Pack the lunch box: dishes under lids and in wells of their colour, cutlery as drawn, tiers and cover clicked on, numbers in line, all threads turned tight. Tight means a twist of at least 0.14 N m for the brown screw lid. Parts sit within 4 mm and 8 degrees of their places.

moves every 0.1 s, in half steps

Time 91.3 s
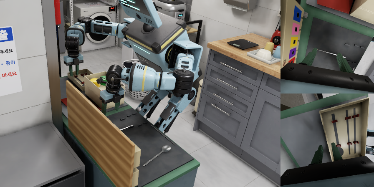C530 R413714657500600500581500559028e418654734 L478704542493599508577500564066e561650533

L540534388503410505500
L538532387502410506500
L538532387500410507500
L537532390500414507500
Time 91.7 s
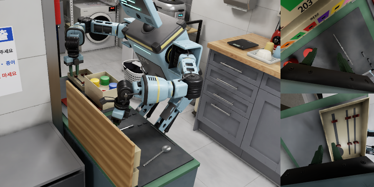C530 R413714657500600500581500559028e418654734 L486711518485599503520500598066e571655532

L536528398500420507500e519506499
L527522424499440506500
L517512451498462504500
L508506477498482501500
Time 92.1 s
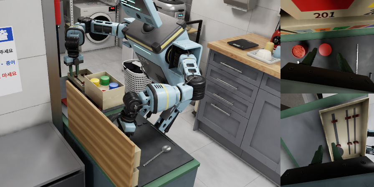C530 R413714657500600500581500559028e418654734 L493716498481598494467500594066e574656532

hold
L500500500
hold
L500502500500500500509
L498516501
